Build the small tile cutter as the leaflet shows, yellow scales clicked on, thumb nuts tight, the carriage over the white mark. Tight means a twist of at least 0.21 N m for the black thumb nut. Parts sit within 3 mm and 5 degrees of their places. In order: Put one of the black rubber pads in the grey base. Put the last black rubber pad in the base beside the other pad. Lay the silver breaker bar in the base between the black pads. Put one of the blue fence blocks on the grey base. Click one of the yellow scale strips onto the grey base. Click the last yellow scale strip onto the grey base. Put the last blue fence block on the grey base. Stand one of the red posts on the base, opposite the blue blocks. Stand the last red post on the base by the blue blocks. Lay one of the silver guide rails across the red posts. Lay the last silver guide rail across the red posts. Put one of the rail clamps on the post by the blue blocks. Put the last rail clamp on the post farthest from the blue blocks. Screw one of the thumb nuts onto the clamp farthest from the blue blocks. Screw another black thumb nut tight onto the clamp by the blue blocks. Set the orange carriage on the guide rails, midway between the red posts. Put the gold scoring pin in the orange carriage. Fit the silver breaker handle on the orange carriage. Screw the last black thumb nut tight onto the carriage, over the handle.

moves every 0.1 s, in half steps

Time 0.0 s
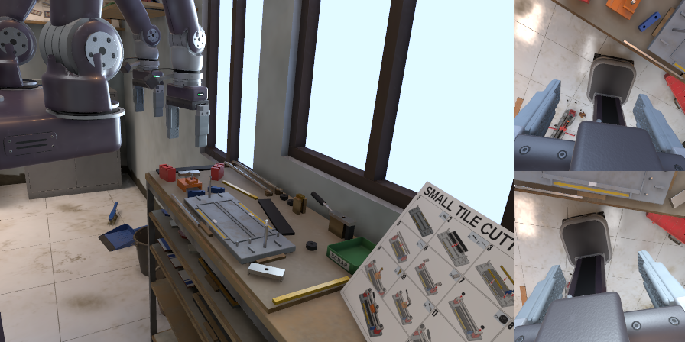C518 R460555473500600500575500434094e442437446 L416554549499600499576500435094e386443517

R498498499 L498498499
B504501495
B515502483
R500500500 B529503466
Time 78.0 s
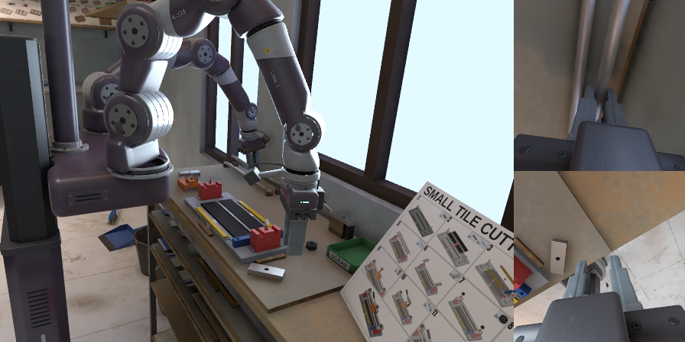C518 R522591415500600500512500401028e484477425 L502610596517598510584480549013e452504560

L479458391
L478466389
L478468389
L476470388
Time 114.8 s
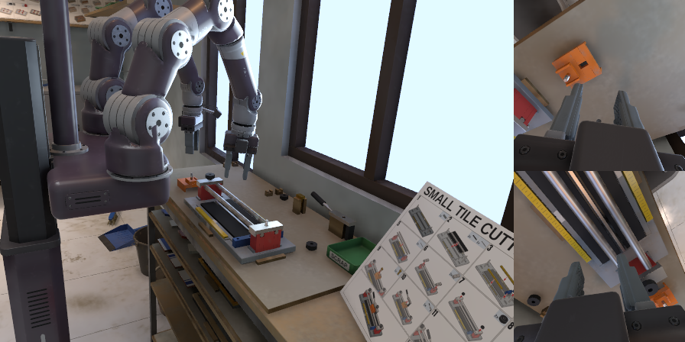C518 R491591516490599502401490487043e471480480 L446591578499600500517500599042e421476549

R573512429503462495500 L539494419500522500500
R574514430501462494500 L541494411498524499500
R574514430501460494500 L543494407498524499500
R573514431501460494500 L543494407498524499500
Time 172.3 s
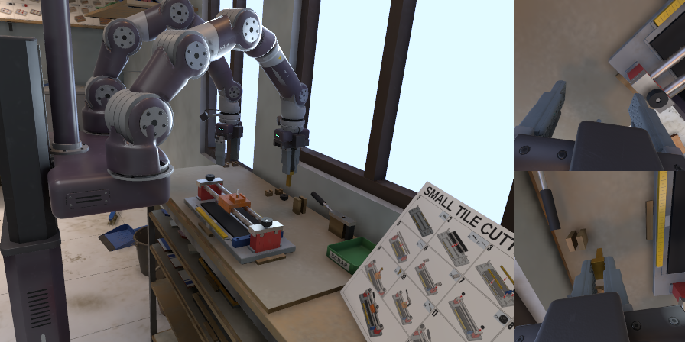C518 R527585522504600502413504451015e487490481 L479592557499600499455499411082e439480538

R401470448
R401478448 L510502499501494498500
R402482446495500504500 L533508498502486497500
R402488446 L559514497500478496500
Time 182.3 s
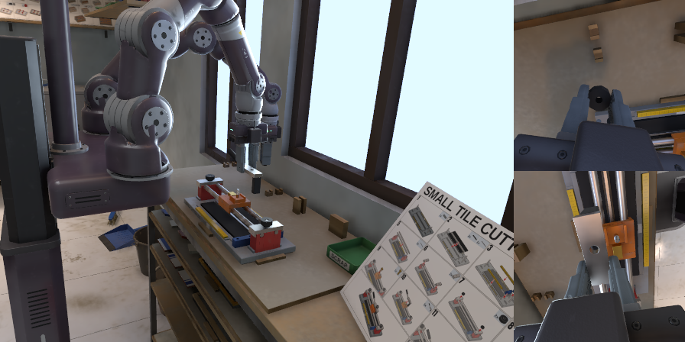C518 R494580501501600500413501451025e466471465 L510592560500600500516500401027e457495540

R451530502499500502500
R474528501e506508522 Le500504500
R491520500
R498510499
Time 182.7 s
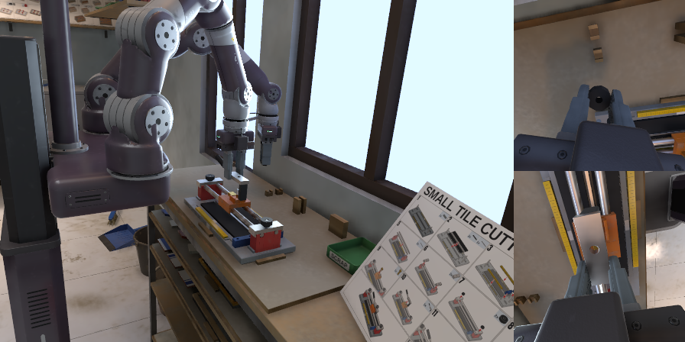C518 R488586501500600500413500451025e465472469 L510592560500600500516500401027e456495540

hold
hold
hold
hold
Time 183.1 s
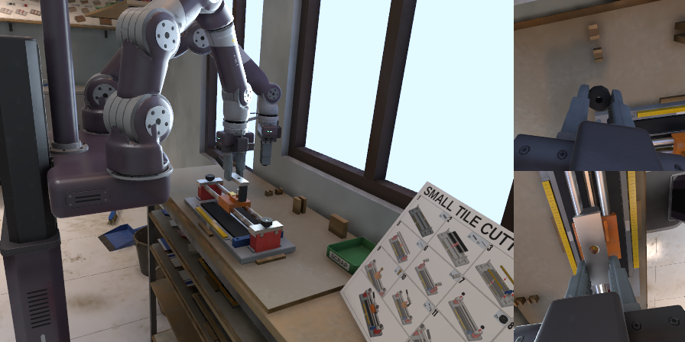C518 R488587501500600500413500451025e466472469 L510592560500600500516500401027e456495540

R498516499501500498500
R497532498502500497500
R497530498502500497500
R498522499
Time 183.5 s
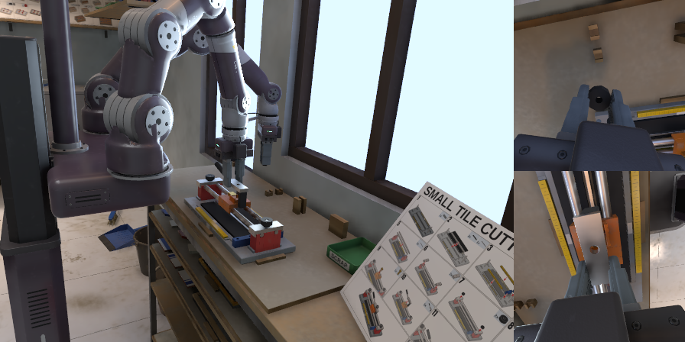C518 R488592501502600501413502451025e467475472 L510592560500600500516500401027e456495540

R498524499
R498528499
R498524499
R498516499
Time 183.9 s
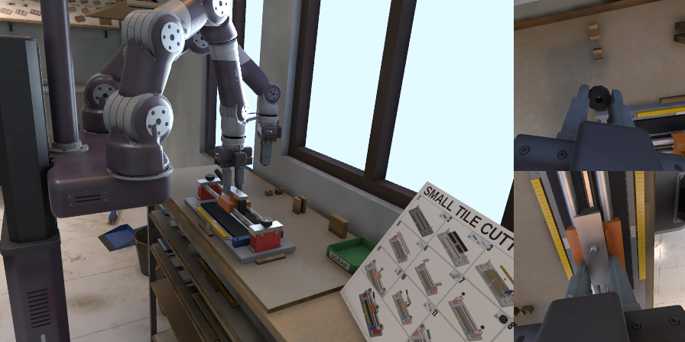C518 R488597501502600501413502451025e469478475 L510592560500600500516500401027e456495540

hold
hold
hold
R498502499500500500517
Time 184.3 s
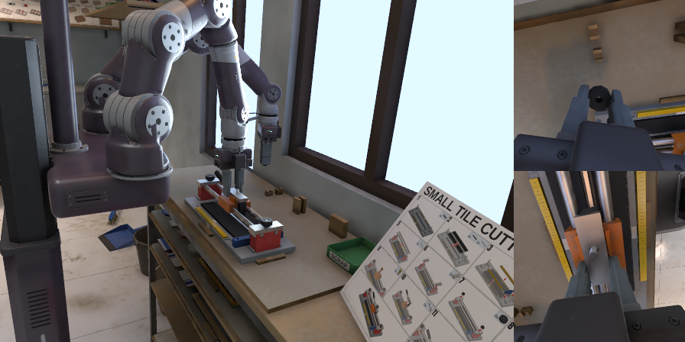C518 R488598501502600501413502451025e469479475 L510592560500600500516500401027e456495540

hold
hold
hold
R498494499
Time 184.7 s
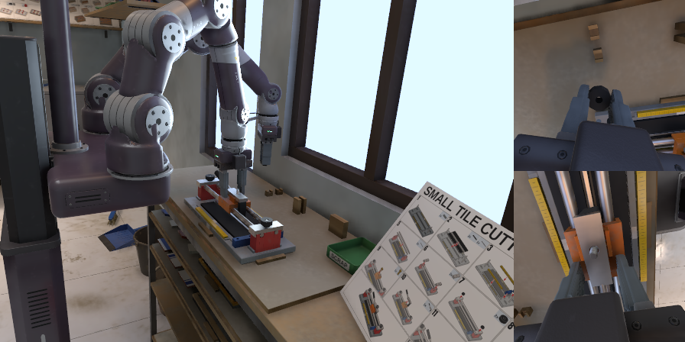C518 R488599501502600501413502451042e469479476 L510592560500600500516500401027e456495540

R499474497
R504454498
R524448491
R547450483
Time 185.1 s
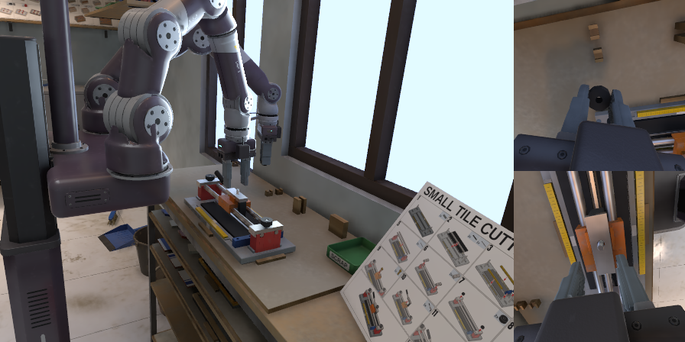C518 R491590500502600501413503451042e468474471 L510592560500600500516500401027e456495540

R571456476
R590464471499500502500 L499496497
R598472466 L498480492502498501500
R600478465 L494464483502494501500
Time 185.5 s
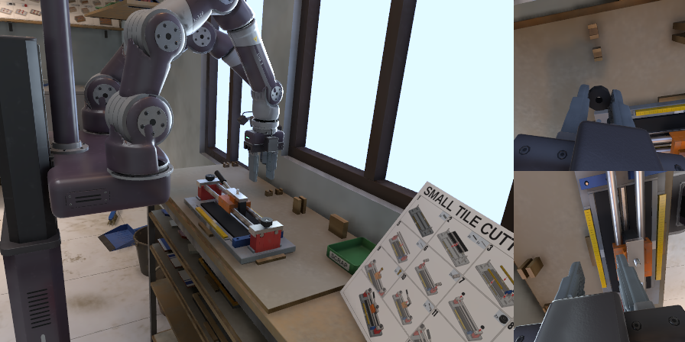C518 R510583494500600502413501451042e474473465 L510589559500600500517500401027e456494539

R600480465498500499500 L485462457503482499500
R600482465 L476470429503470499500
R599486464498500499500 L468480406504460498500
R598488466498500499500 L464490394504454498500
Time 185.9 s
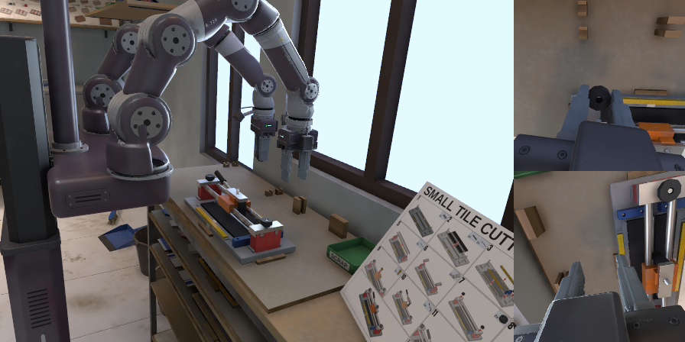C518 R531579487499600501413500451042e484476461 L506584543501600504539503408027e451486531

R588492470 L462498389502452497500
R572494474498500499500 L463502387503450495500
R548496484 L464504390503450495500
R528496491 L461508390503452495500
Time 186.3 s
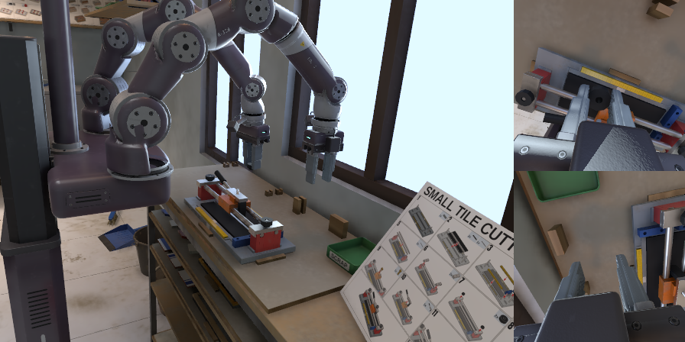C518 R545578483499600501413500451042e493481460 L499585520503600509569504428027e446481518

R512498495 L462508393501454494500
L464508397501456494500
L470508412501460494500
L474508428500468496500
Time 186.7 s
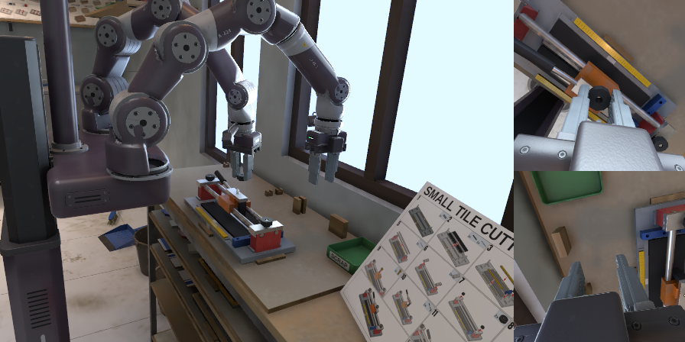C518 R546578482500600500413500451042e494482460 L493586501505599513588502452027e443480506

L482506451499478497500
L488502472498488499500
L494500490498494499500
hold
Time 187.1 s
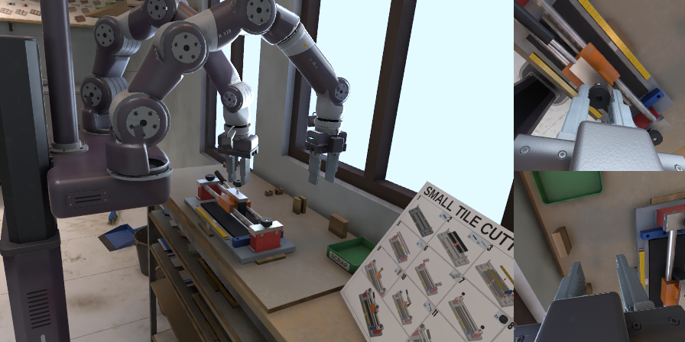C518 R546578483500600500413500451042e494482460 L491587495505599513591501459027e442480503

hold
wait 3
R496496502
hold
R496498502
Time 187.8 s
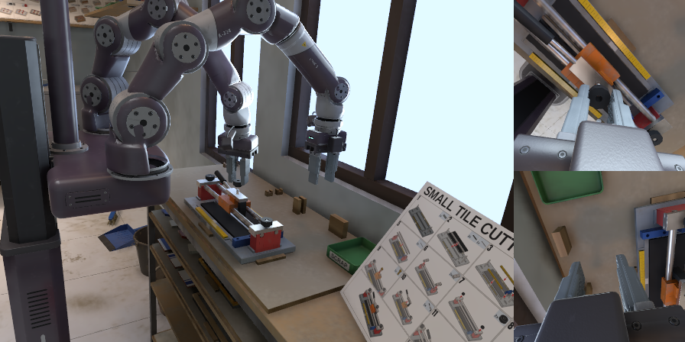C518 R546578483500600500413500451042e494482460 L491587495505599513591501459027e442480503

hold
hold
L497502501502494497500
L498504503503488495500
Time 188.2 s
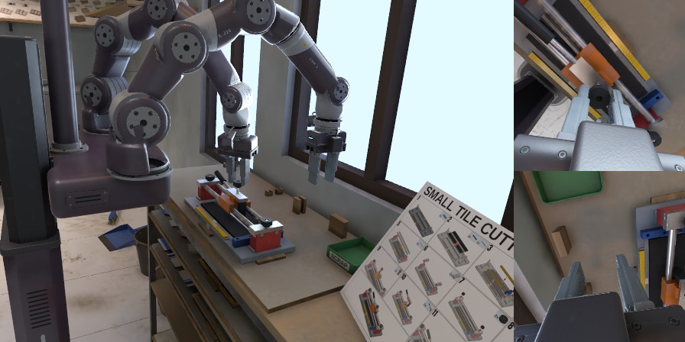C518 R545578483500600500413500451042e494482460 L491588495505599514592500462027e442481502

L498506503
L497506501
L497510501
L497512501
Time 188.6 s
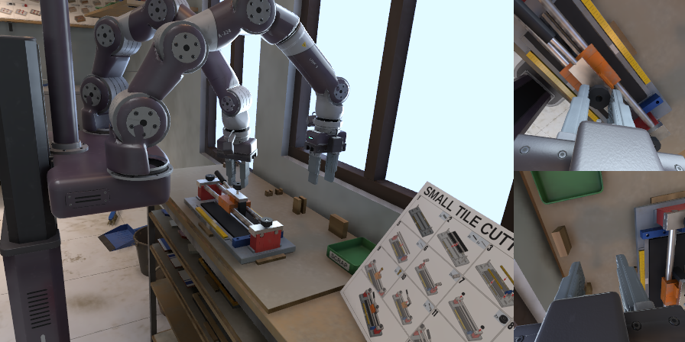C518 R545578483500600500413500451042e494482460 L491590496506599514593500464027e442482502

L497512501
L497510501
L497506501
L497504501
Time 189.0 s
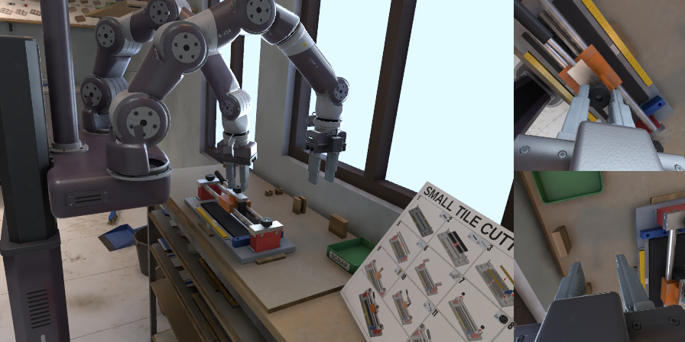C518 R545578483500600500413500451042e494482460 L491592496506599515593500464027e443483502

L497502501
hold
hold
L499502502502542505500
L500502500506584510500
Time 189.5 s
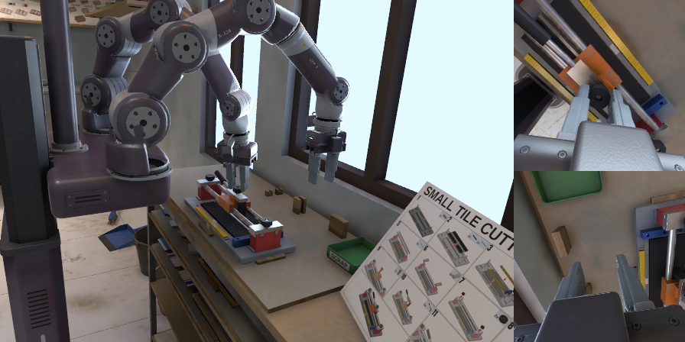C518 R545578483500600500413500451042e494482460 L492592496506599514589502454027e444483502

L500502500508604514500
L499502502509606517500
L499504502509606517500
L498504503509606517500
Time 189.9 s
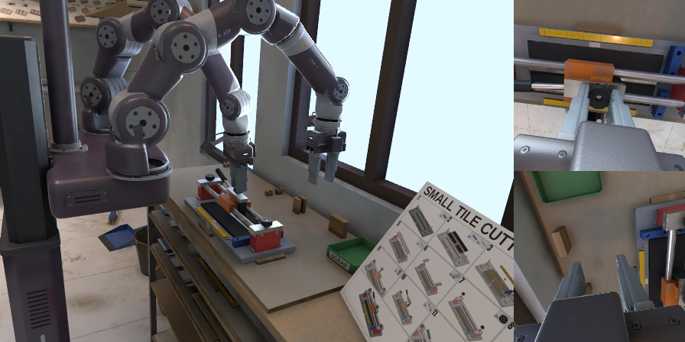C518 R545578483500600500413500451042e494482460 L492592495507599513533510406027e444483502

L498504503512608516500
L498504503512608516500
L498504503512608516500
L495504504511606513500
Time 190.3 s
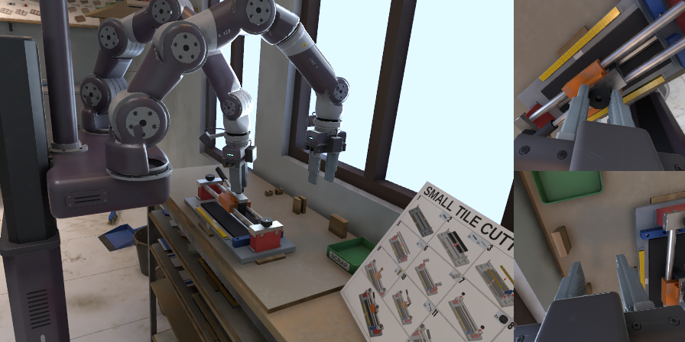C518 R545578483500600500413500451042e494482460 L492592495505599513457514411027e445482501

L495504504511606513500
L495504504511608513500
L496504502511608513500
L496502502509606512500
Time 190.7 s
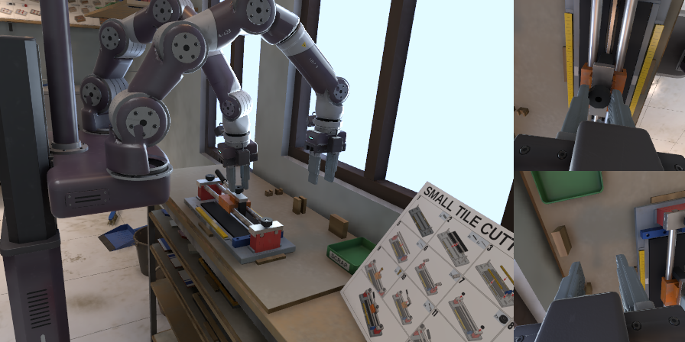C518 R545578483500600500413500451042e494482460 L492592495506599514406510467027e446482501

L497502501508606514500
L496502500508608514500
L495502502508608514500
L495500504509606517500
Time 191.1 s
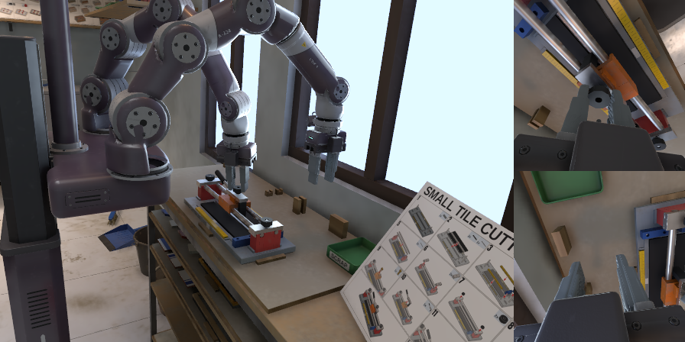C518 R545578483500600500413500451042e494482460 L492592495507599514409501542027e445481501

L494500506509606517500
L494502506509606517500
L493502508510606515500
L495500509512606516500
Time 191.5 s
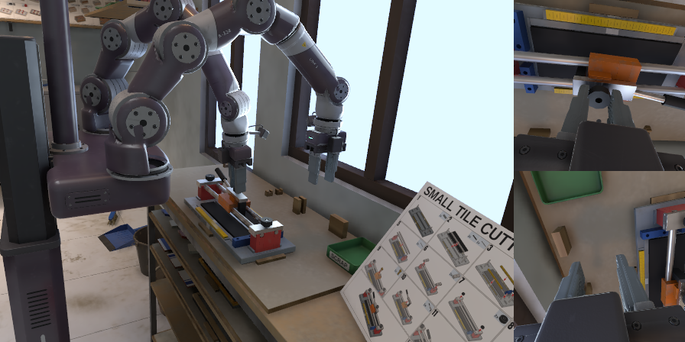C518 R545578483500600500413500451042e494482460 L491592496507599513464490593027e446481501

L495500509511606518500
L498502508510598515500
L497502505507564508500
hold
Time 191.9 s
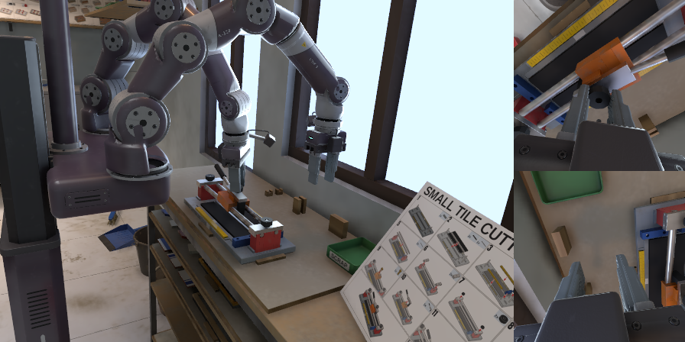C518 R545578483500600500413500451042e494482460 L491592496506599513528486595027e446480501

hold
hold
L497502505504500500510
hold
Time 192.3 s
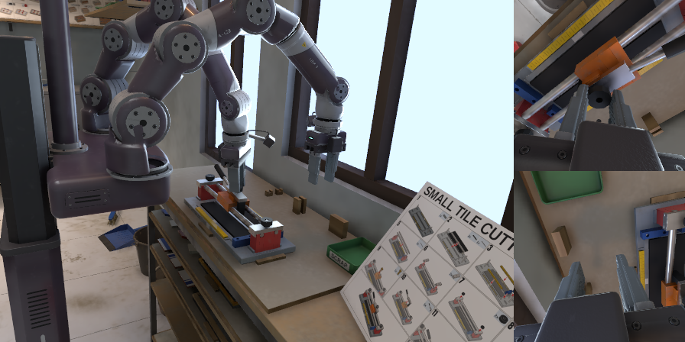C518 R545578483500600500413500451042e494482460 L491592497506599514530485594037e446480501

L499500502503500499500
hold
L498498499498476496500
L497498501493434492500
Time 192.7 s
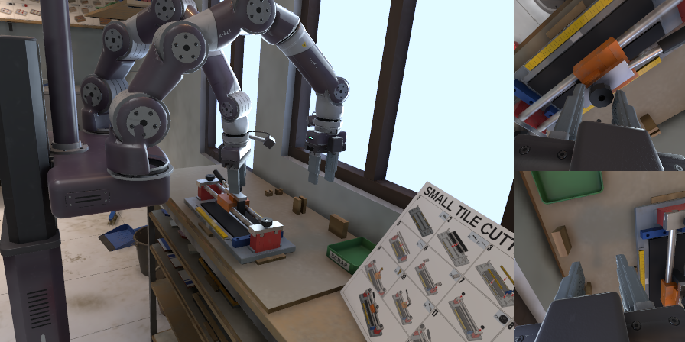C518 R545578483500600500413500451042e494482460 L491593497506599514525485596037e447481501

L497498501491402488500
L497498501492392486500
L498498499492390486500
L498498499491390488500
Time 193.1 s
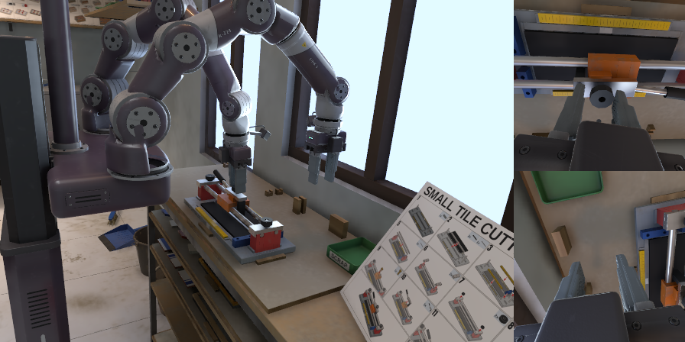C518 R545578483500600500413500451042e494482460 L491593497505599513452491587037e446481502

L497498501490390490500
L497500501490390490500
L498498499493390489500
L498498499494388490500
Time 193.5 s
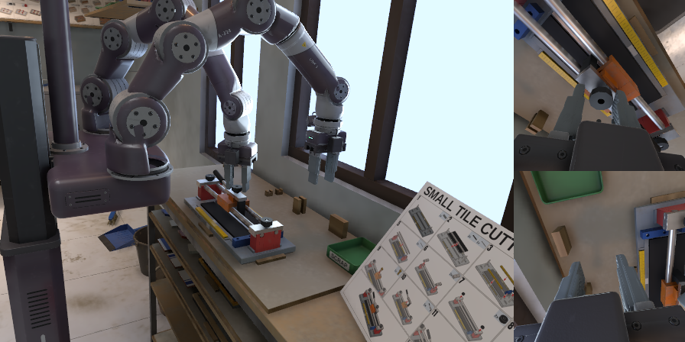C518 R545578483500600500413500451042e494482460 L491593496504599510403501526037e446481503

L498498499493390492500
L497500501492390491500
L497498501492390491500
L497498501492390493500
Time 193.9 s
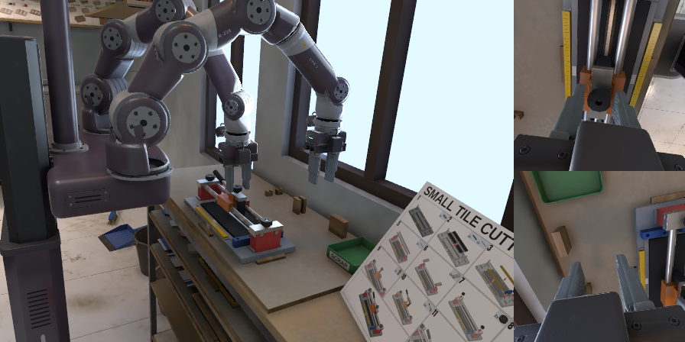C518 R545578483500600500413500451042e494482460 L491593496503600509415507448037e446482503

L498498499492390493500
L497500498494390494500
L496500500494390494500
L497498501494390494500
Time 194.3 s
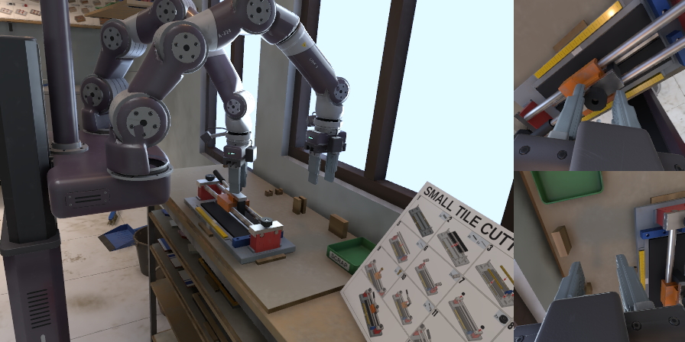C518 R545578483500600500413500451042e494482460 L491593496502600507479507403037e446482504

L498498499494390494500
L498498499494388494500
L497498498496388495500
L497498498495390497500
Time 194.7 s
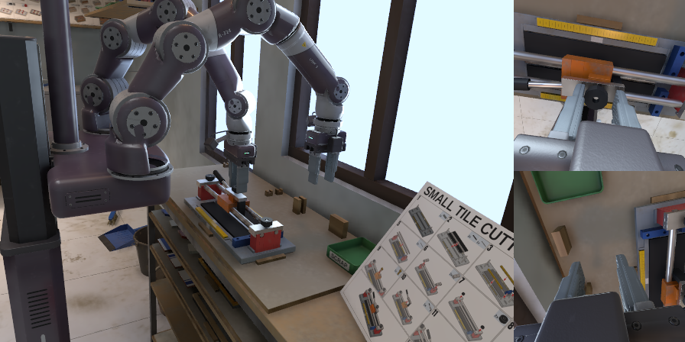C518 R545578483500600500413500451042e494482460 L491593496501600505556504417037e446482504

L497500498495390497500
L497500501495388497500
L497498501495390497500
L498496499497390498500
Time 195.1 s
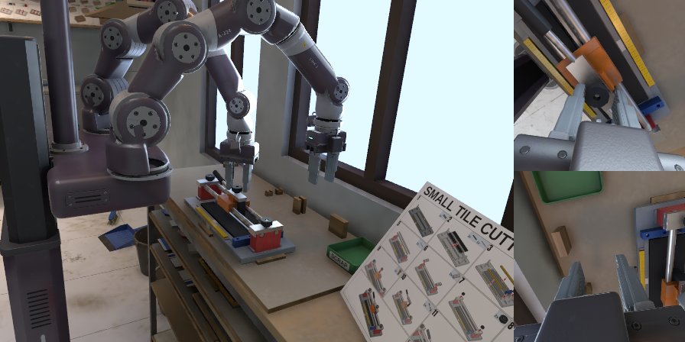C518 R545578483500600500413500451042e494482460 L491593496500600502599500483037e447482505

L498498499496390500500
L498498499496390500500
L497498501498414499500
L497498501500456500500
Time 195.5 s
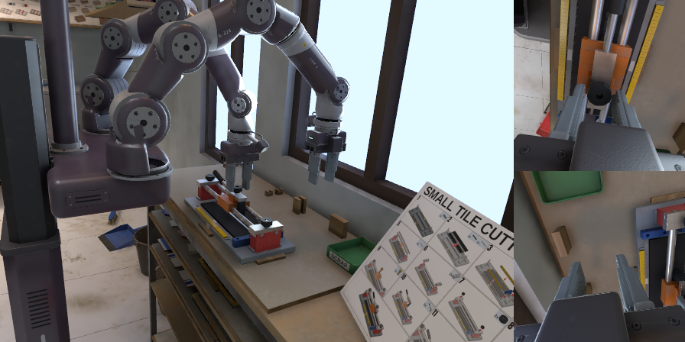C518 R545578483500600500413500451042e494482460 L491593495499600501584500554037e447483505

hold
hold
L499498502500500500463
hold
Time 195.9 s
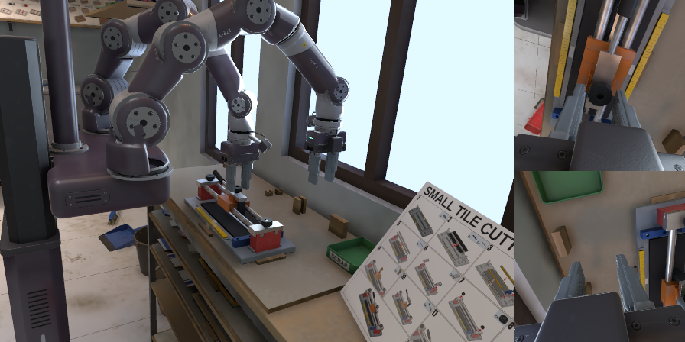C518 R545578483500600500413500451042e494482460 L491593495499600501581501559032e447483505

hold
hold
L497498501501508498500
L497498501501546498500
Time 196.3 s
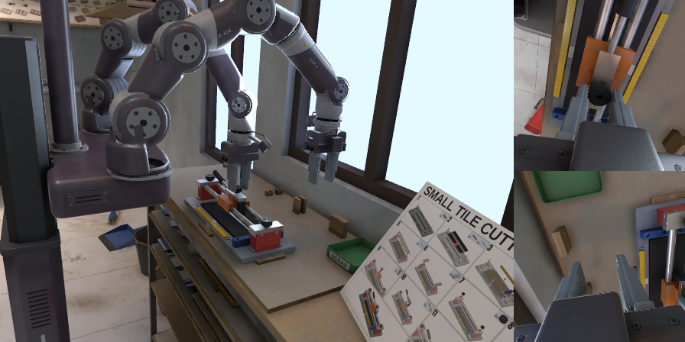C518 R545578483500600500413500451042e494482460 L491593495499600501582500558029e447483505

L497498501500588500500
L497500501500610500500
L500498500500614500500
L500498500500612500500
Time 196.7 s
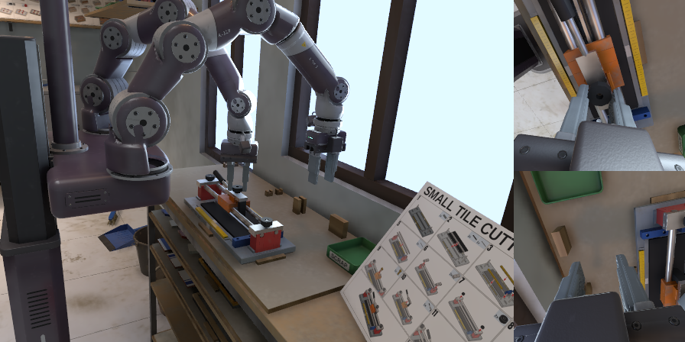C518 R545578483500600500413500451042e494482460 L491593495499600501599501490029e447483505

L502498501498612499500
L502500501498614499500
L503500499501614498500
L504500500499614497500
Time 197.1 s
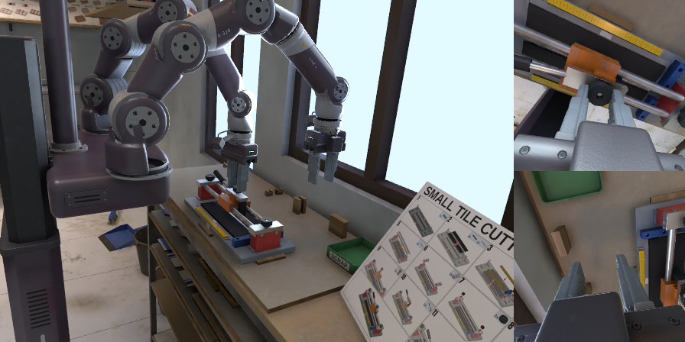C518 R545578483500600500413500451042e494482460 L491593495498600500560501420029e447483505

L503500499499614497500
L503500499501612498500
L503500499501612498500
L500500500501614498500
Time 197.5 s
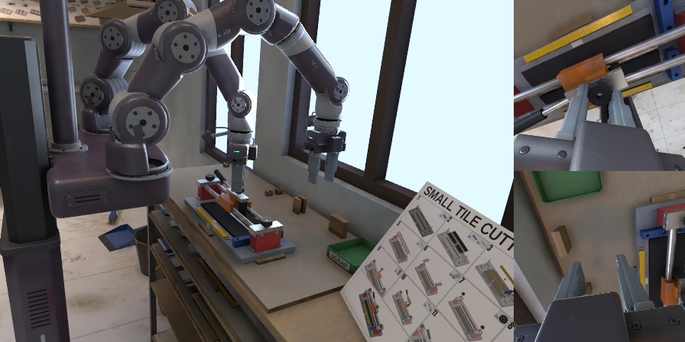C518 R545578483500600500413500451042e494482460 L491593495499600500483500402029e447483506

L500500500501614498500
L500500500501612498500
L500500500500612500500
L497500501500614500500
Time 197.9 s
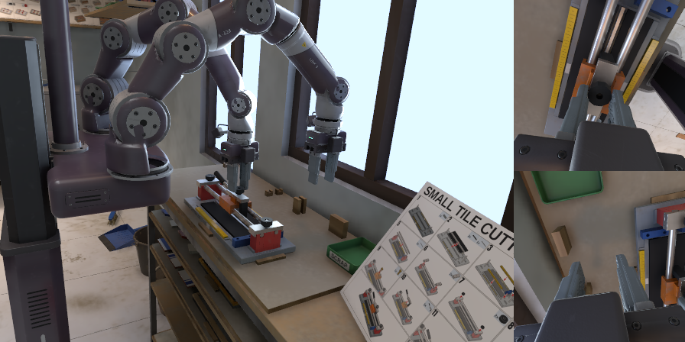C518 R545578483500600500413500451042e494482460 L491593495499600500416499446029e447483506

L497498501500614500500
L496498500502612501500
L496498500502612501500
L493500501500614500500
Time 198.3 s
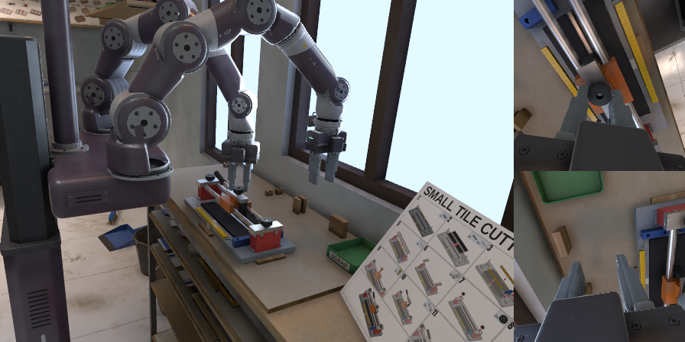C518 R546578483500600500413500451042e494482460 L492593495500600501403500525029e447483505

L493500501500614500500
L491500500501614503500
L493500501501614503500
L492500502501612503500
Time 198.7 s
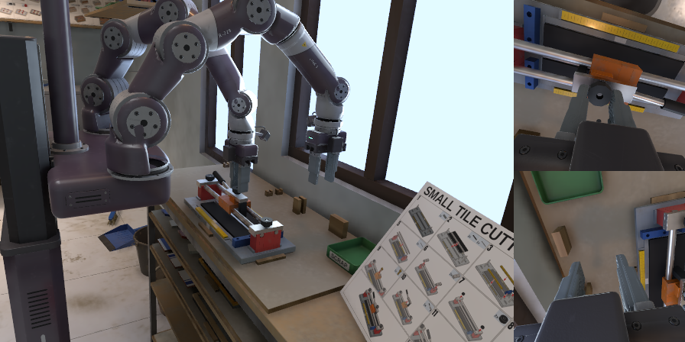C518 R546578483500600500413500451042e494482460 L492593495500600501453499588029e447483505

L492500502499606502500
L493500501500568500500
L493502501500526500500
hold
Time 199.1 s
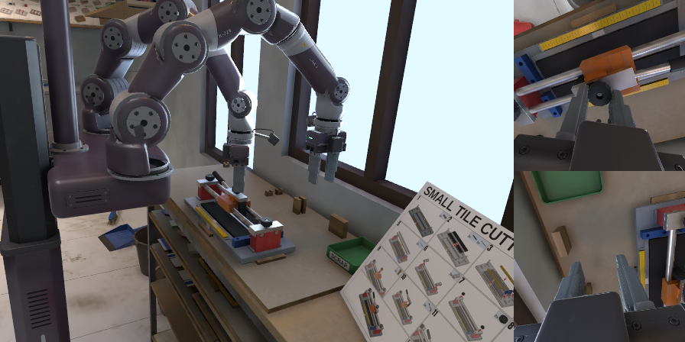C518 R545578483500600500413500451042e494482460 L492593495500600501501499600029e447483505

hold
L494502503499500502510
L492502502499500502509
hold
